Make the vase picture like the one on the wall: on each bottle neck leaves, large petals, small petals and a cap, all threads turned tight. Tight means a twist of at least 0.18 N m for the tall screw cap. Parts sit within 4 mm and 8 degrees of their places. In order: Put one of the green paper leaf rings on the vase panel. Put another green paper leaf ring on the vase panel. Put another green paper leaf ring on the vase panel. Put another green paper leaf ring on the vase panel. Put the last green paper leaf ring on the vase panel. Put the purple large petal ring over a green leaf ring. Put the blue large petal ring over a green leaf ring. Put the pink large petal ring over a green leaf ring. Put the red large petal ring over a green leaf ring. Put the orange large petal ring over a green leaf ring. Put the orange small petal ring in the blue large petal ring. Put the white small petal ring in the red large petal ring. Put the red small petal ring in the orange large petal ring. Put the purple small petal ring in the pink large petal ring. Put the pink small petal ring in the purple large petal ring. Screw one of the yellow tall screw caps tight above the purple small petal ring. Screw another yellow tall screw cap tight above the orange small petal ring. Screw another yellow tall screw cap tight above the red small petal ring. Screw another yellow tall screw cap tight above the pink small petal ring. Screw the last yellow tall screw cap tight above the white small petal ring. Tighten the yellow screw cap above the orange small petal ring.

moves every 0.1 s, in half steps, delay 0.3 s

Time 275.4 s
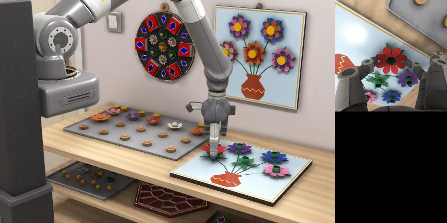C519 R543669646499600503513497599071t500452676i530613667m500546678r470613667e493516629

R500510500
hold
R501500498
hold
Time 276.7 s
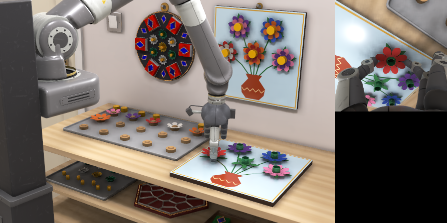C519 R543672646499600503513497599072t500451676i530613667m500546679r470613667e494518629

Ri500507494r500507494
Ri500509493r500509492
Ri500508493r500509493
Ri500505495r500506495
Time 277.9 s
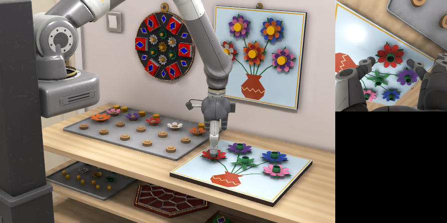C519 R542665647500600503513497599086t500444676i530621660m500554678r470624657e492514628

R422496569500496500500
R422498571500496500500
R422500571e442496548
R421500573500496500500e442498548
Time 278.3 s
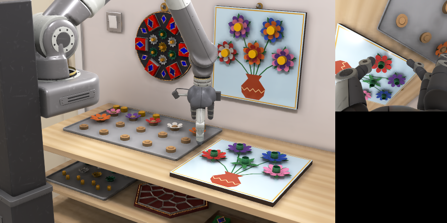C519 R529660659500600503511497599086t500444676i530623658m500554678r470624657e483507633

R419500572e444500542
R422500571500496500500e443502538
R422500571e444504536
R422500571499496502500e442504533
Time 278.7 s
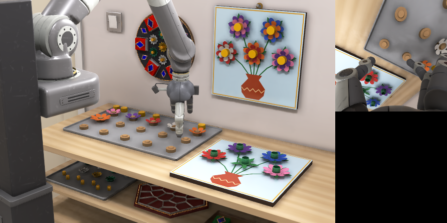C519 R511659675501600503508497600086t500444676i530623658m500554678r470624657e470506643

R422500571
R422500569500496500500
R422500571
R422500571502496501500
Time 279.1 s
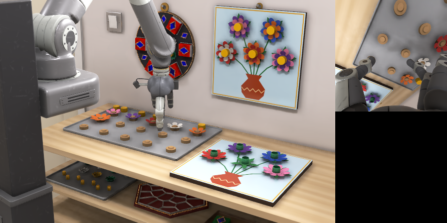C519 R494660691500600502506498600086t500444676i530623658m500554678r470624657e457507652

R422498571502496501500
R422500571500496500500
R420500570500496500500e437522525
R422500571e438524521
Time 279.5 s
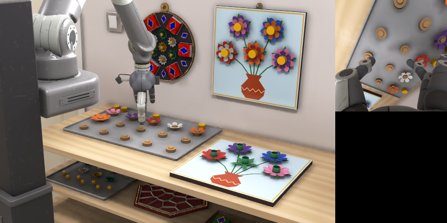C519 R476659707500600503503497600086t500444676i530623658m500554678r470624657e444509658

R422500571502496501500
R422500569
R422500571500496500500
R422502571
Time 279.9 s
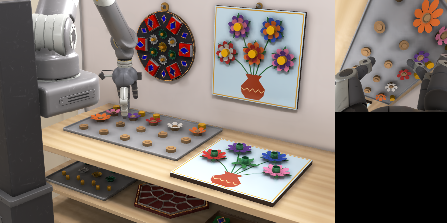C519 R458660723500600502501498600086t500444676i530623658m500554678r470624657e430514664

R427508566502496501500
R439518556
R454526542502496501500
R470530528
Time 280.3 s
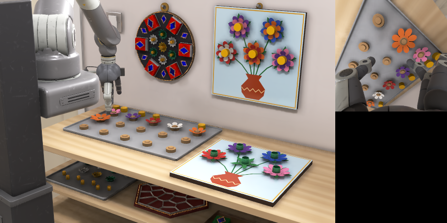C519 R441660739500600502498498600086t500444676i530623658m500554678r470624657e419522668

R482528515502498501500
R494522506
R499514502502498501500
hold
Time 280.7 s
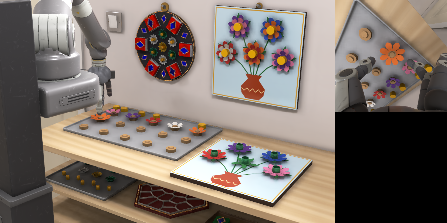C519 R431666747500600502495498600086t500444676i530623658m500554678r470624657e415532672

hold
hold
hold
R502510501i500501499
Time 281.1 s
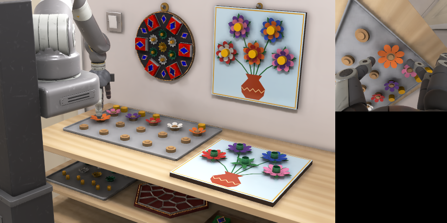C519 R431669747500600503494497600086t500444676i530623658m500554678r470624657e415535672

R502520501t500502500i500499500m500496500r500497502
R500526500t500501500i500501498m500498500r500501500
R500528500t500502500i500501499m500497500r500499501e492524506
R500524500t500501500m500500499r500502499e492522506
